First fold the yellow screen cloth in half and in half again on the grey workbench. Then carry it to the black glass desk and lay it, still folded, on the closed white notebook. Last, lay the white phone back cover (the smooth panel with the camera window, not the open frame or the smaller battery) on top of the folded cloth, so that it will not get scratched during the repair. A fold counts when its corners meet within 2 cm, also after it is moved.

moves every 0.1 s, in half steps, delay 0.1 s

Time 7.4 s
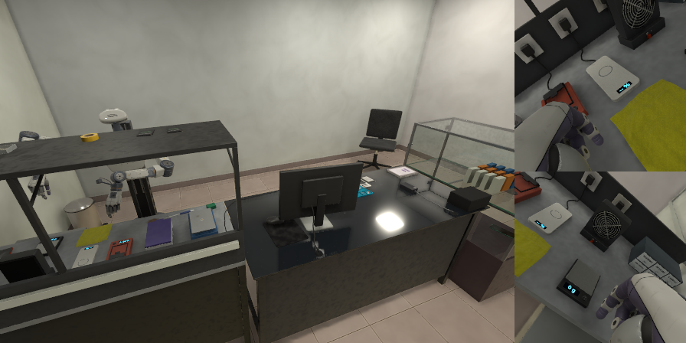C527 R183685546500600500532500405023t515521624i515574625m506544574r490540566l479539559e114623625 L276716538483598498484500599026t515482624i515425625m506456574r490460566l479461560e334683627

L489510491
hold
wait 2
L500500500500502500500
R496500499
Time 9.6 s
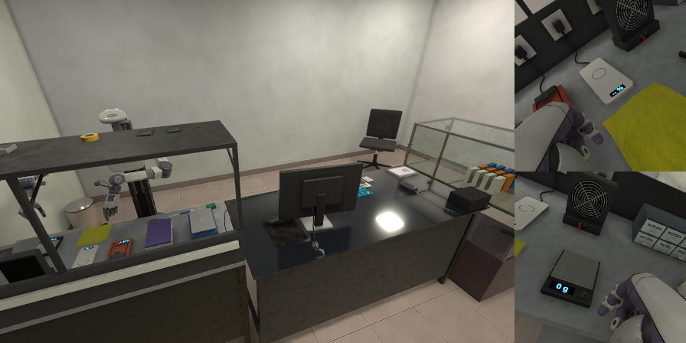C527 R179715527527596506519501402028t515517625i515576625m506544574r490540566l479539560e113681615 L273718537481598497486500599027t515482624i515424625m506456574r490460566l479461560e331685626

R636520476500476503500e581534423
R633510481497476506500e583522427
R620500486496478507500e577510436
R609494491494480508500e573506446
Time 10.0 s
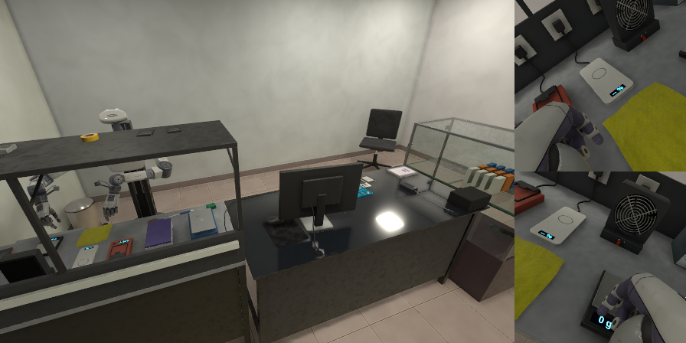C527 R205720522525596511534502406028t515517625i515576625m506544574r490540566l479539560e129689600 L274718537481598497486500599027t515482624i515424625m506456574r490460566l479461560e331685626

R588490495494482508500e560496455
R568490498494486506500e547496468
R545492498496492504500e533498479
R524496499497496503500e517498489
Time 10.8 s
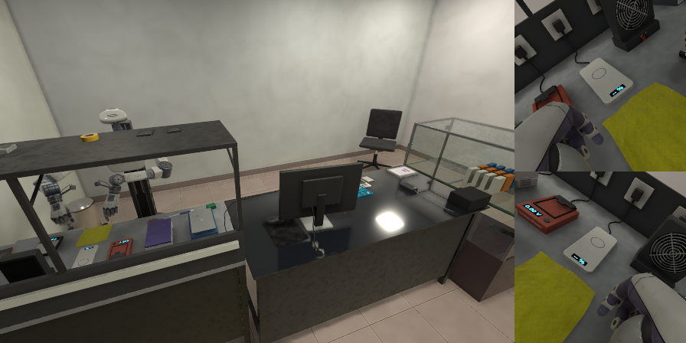C527 R226718521516598509547500412028t515517625i515576625m506544574r490540566l479539560e144689589 L274718537481598497486500599027t515482624i515424625m506456574r490460566l479461560e331685626

R527536482 L492536472
R540554475501496499500 L486556460501496501500
R541560471 L486564457
R536564476500498500500 L488564465500496500500
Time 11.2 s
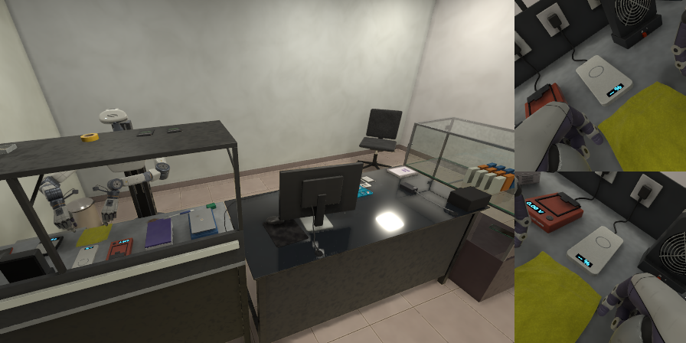C527 R231725517517598510549500413028t515517625i515576625m506544574r490540566l479539560e148691588 L272725531481598498484499599027t515482624i515424625m506456574r490460566l479461560e327687624

R526560483500498500500 L492558474e469514491
R514552492 L496550487
R507542496 L497540494
R501524499 L499524499
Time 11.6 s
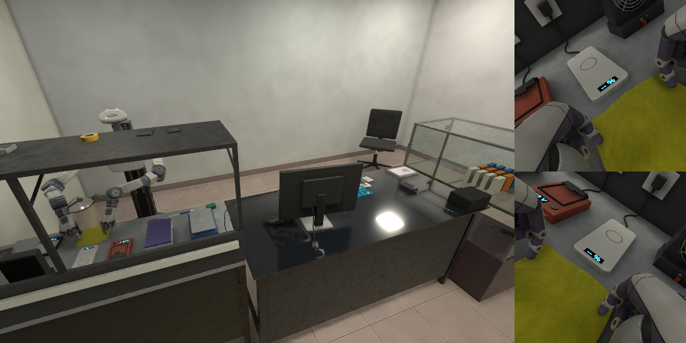C527 R236736514517598511550501414028t515517625i515576625m506544574r490540566l479539560e156696587 L270736526481598497483499598027t515482624i515424625m506456574r490460566l479461560e321690623

L500508500
hold
hold
hold
R500504500 L500504500t500501500
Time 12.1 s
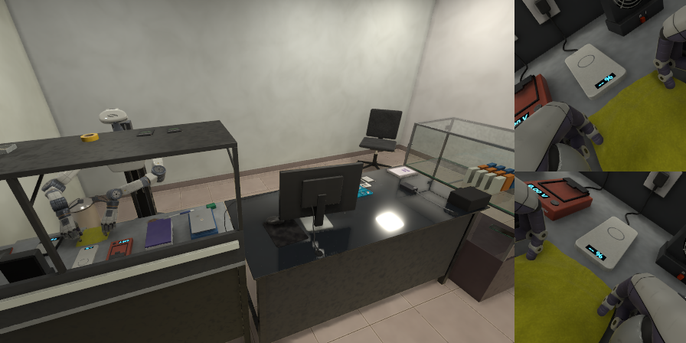C527 R236738514517598510550500413028t515518624i515576625m506544574r490540566l479539560e156697587 L270738526481598497482500598027t515482624i515424625m506456574r490460566l479461560e320692623

R503506500 L500506500
R503508500 L500508500
hold
R500510500t501500500 L499510499
hold
R500512500i500500501
L500512500i500500501
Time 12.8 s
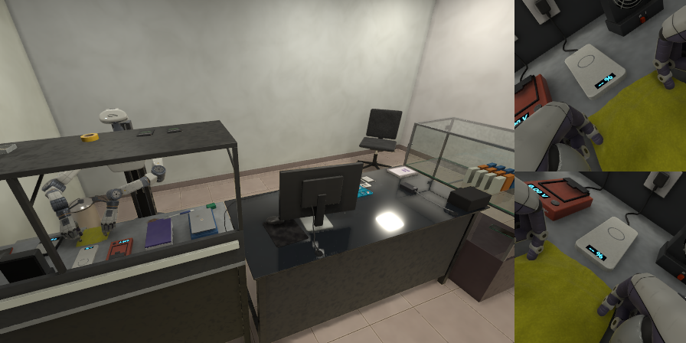C527 R236738514517598510550500413028t514518624i515577625m506544574r490540566l479539560e156697587 L270738526481598497482500598027t515482624i515424625m506456574r490460566l479461560e319692623

hold
R503512500501500501500t501500500 Lt501502501
hold
Rt502500500
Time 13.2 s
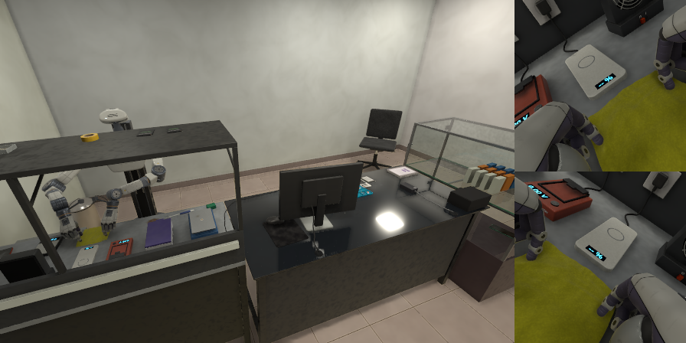C527 R236738514517598509550500413028t515517624i515576626m506544574r490540566l479539560e156697587 L270738526481598496482500598027t515482624i515424626m506456574r490460566l479461560e320692623

R500512500
Ri501500500 Lt501502500i500499499
L499512499503500500500
R500514500500500500500
Rt499500500i500500499
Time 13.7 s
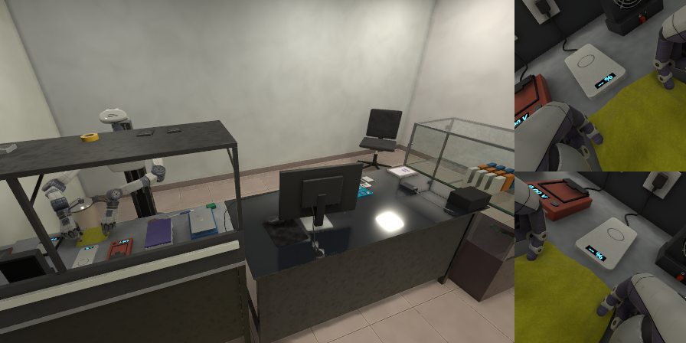C527 R236738514517598509550500413028t516517624i515576626m506544574r490540566l479539560e156697587 L270738526481598497483499598027t515482624i515424625m506456574r490460566l479461560e319692623

Lt501502500
hold
Ri499501500
hold
hold
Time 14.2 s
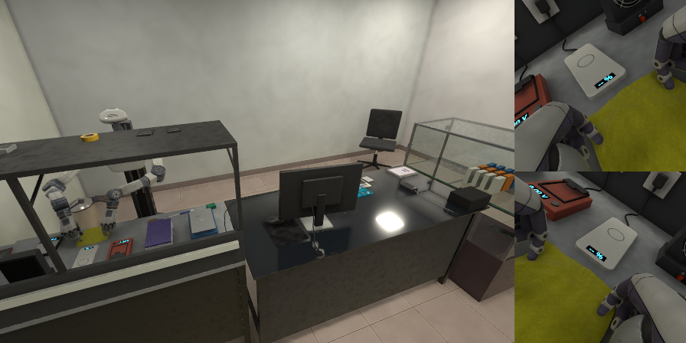C527 R236738514517598509550500413028t516518624i515576625m506544574r490540566l479539560e156697587 L270738526481598497483499598028t515482624i515424625m506456574r490460566l479461560e319692623

Rt499500500 Li499500501
R500512500501500501500
L500512500t501502501
Rt498499501 L500512500503500500500
Li500499500
Ri501499501 Li501499500
R500514497 Lt500501500
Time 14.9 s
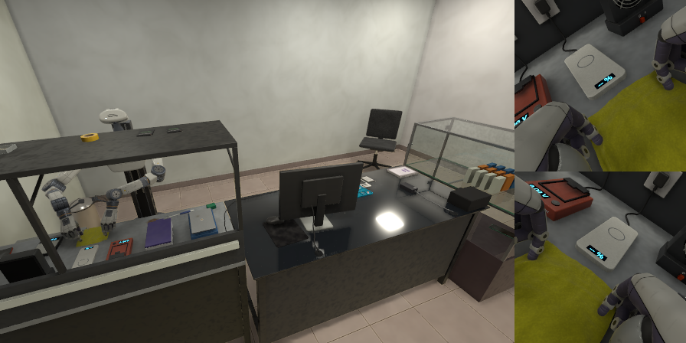C527 R237738515516598510550500413027t515518625i515577625m506544574r490540566l479539560e156697587 L270738526481598497483499598028t516483625i514424626m506456574r490460566l479461560e319692623

Rt499498500
hold
Rt499505500i499494500 Lt499495500i500505500
Rt500505500 L500514500
Ri500493500 Lt499494500i500505500
R499514499t500507500i500493500 L501514499t499494500i500506500
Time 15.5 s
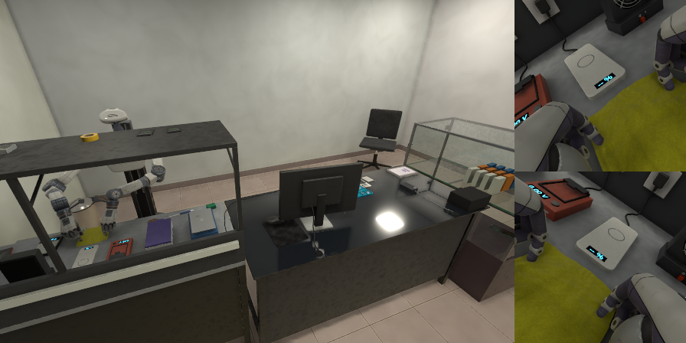C527 R237738514517598510550500413025t515518625i515573626m506544574r490540566l479539560e157697587 L270738526481598497482499598026t516482625i515426626m506456574r490460566l479461560e319692622

Ri500493499 Lt500494500i500506500
Rt500507499i500492499 Lt500493499i500506500
Rt500508499i501493499 Lt500492499i500506500
Li500506499
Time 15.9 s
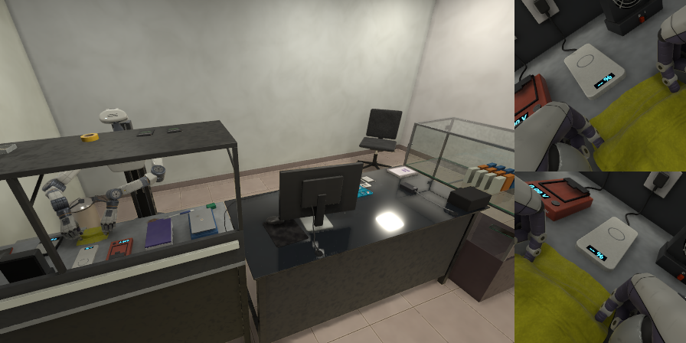C527 R236738515516598510550500413019t515520625i515565625m506544574r490540566l479539560e156697587 L270738527481598498483499598019t516478625i515431626m506456574r490460566l479461560e319692622

Ri501496500 Lt499496500i500507500
Rt500507500 Lt499496500
Ri500497501 Li500505500
Rt500507499i500496500 Lt500496500i501507500
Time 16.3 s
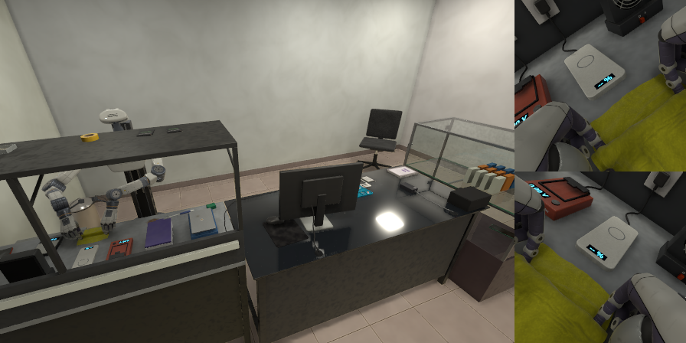C527 R236738515516598510550501413014t515523625i516560625m506544574r490540566l479539560e156697587 L270738526481598497483500598010t515471624i515436626m506456574r490460566l479461560e319692622

Rt500509499i500495500 Lt500496500i501507500
R500512497i500494500 Lt500495500i501508499
R500512497t499508499i500495500 Lt500495500i501509499
Rt499507500i501494499 Lt500495500i501508499
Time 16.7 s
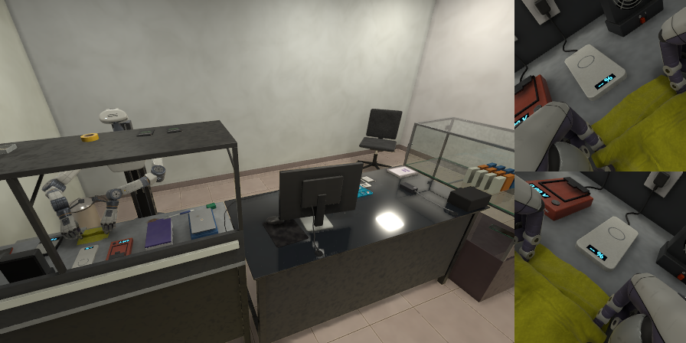C527 R236738515516598510550501413007t516527625i516555626m506544574r490540566l479539560e156697587 L270738526481598497483500598002t515466624i516442626m506456574r490460566l479461560e319692623

Rt499506500i501494498 Lt500495500i501506499
R500514497t500507500 Lt500495500i501506499
Rt499509499 Lt500496499i501504499
Rt500510499 Lt501489496i502511496m500500498r500500498l500500498
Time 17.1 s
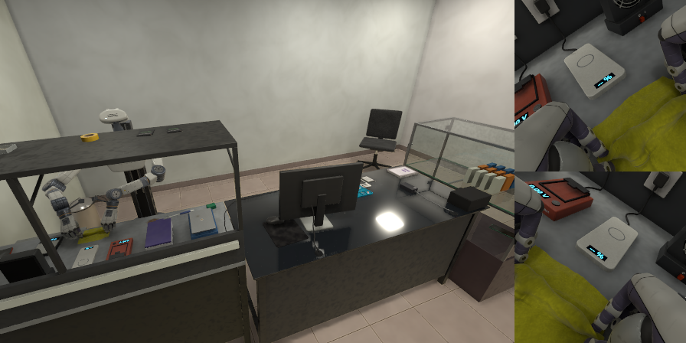C527 R236738515516598510550500413000t515531626i517547624m506544574r490540566l479539560e156697587 L270738527481598498483499598000t515463625i517448626m506456574r490460566l479461560e319692622

Rt499510499 Lt502483494i503518493m500500497r500500497l501500497
Rt499510499 Lt502481493i503520492m500500497r500500497
Rt500512498i500503501 Lm500500497r500500497l501499497
R499514496t500512498 Lt502479492m500500497r500500497
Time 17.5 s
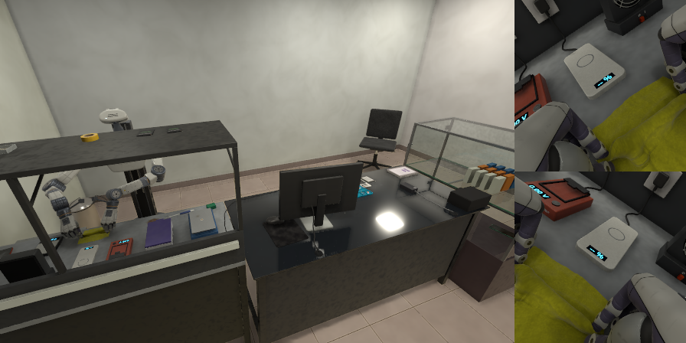C527 R236738515516598510550500413000t515535626i517550625m506544574r490540566l479539560e156697587 L270738527481598498483499598000t515463625i517450625m506456572r490460564l479461557e319692622

Rt500510497i500498499 Li504519491m500500497r500500497l500500498
Rt500515495i501489496m500500498r500500498l500500498 Lm500500497r500500497l500500498
Rt501520492i503482493m500500497r500500497l501500497 Lm500500497l500500498
Rt502522491i504481492m500500497 Li504520491m500500497r500499497l500499498
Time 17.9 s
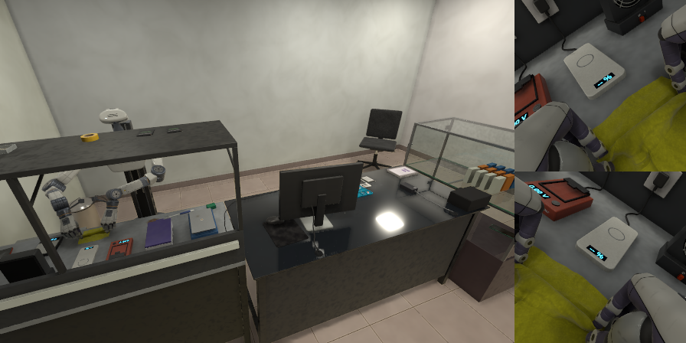C527 R236738515516598510550500413000t515539626i516553626m506544574r490540566l479539559e156697587 L270738527481598498483499598000t515463625i517449625m506456568r490460560l479460554e319692622

R500514497m500500497r500500497l501501497 Lm500500497l500499498
Rm500500497r500500497 Lm500500497
Rm500500497l500500498 Lm500499498r500499499l500499499
Rm500500497r500500497l500500498 Ll500499499
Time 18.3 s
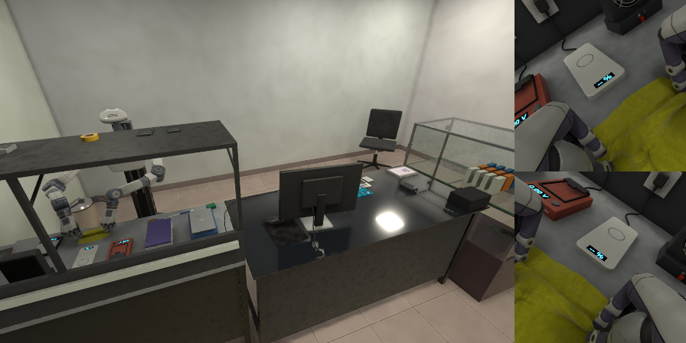C527 R236738515517598510550500413000t515538625i516552626m506544570r490540562l479540555e156697587 L270738527481598498483499598000t515463625i517449625m506456564r490459557l478459552e319692622

Rm500500497l500500498 Lm500499499r500499499
Rm500500497r500501497l500501498 Lr499499499
R499506496500500500500m500500497l500501498 L501506499499500499500
R499490496496500499500 L501490499494500497500r500499499
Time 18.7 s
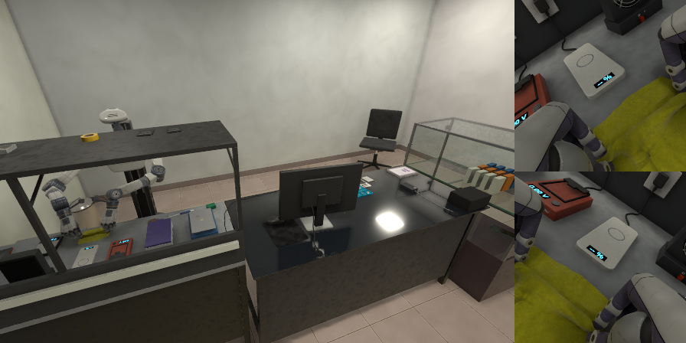C527 R236738515517598510550500413000t515538625i517552626m506544566r490540558l479540553e156697587 L270738527481598498483499598000t515463625i517449625m506455563r490458556l478458551e319692622

R499466496490500496500m500501498r500501499l500501499 L501466499487500496500
R497438497483500494500l500501499 L501440499483500494500t501482494i503518493
R496428501479504493500t501517494i502487495r500501499 L501428496477504494500t501487496i502513495
R492438500477510494500t501513496i502492497r499501499 L502436484476510493500t501489497i502511496
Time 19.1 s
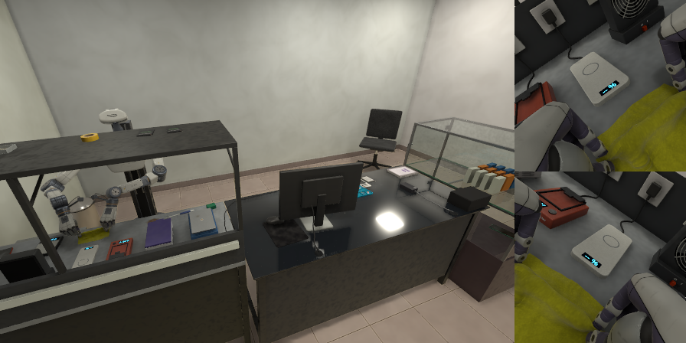C527 R236732514519598504550494414000t515538625i517552625m506545563r490541557l478541551e154696588 L270732526483598491483506598000t515463625i517449626m506455563r490457556l478458551e322691623

R493460499479516496500r499502499 L500454475475518494500m500500501
R494474497477522497500 L499472467476524496500r500500501
R496482501476526496500r500501500 L500482466476528496500t501488496i502512495
R494486503476528496500l501500501 L502486467476528496500i501511496
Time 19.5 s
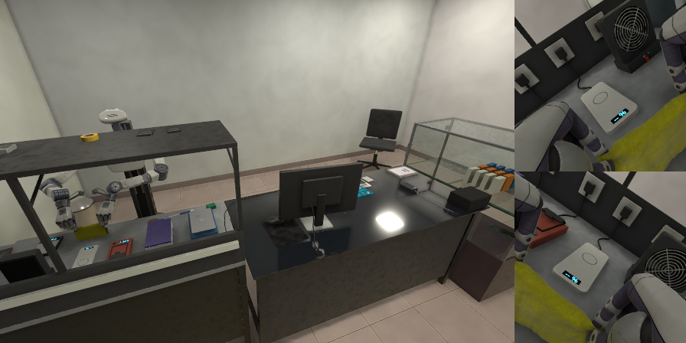C527 R235723513521597487541479411000t515539625i517553626m506545563r490543556l478542551e149696590 L270722521486596477494522597000t515463625i518449626m506455563r490457556l478458551e325689624

R494488500476530496500m500500501 L500488466475528497500
R496488499476530496500 L500490466476528498500t500489497e504490496
R497490500480522497500 L502494473482522498500
R499494501487512498500 Lt501486496i502512495
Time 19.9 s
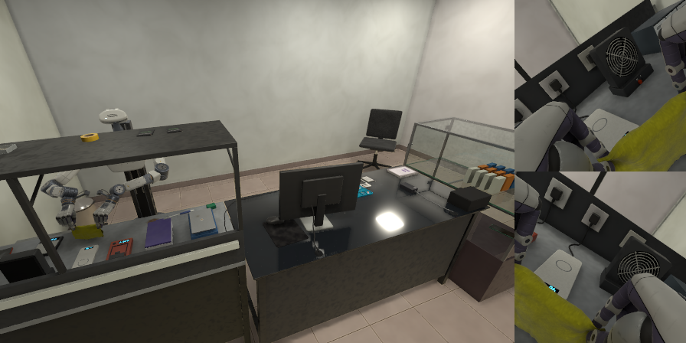C527 R234720512520593468522464409000t515539625i517553626m506545564r490543556l479542551e149701593 L270720514482592465513538592000t515463625i517449625m506455563r490457557l478458551e326688624

L500500497t501488496i502511496r499499499
L500500500500500500500
hold
hold
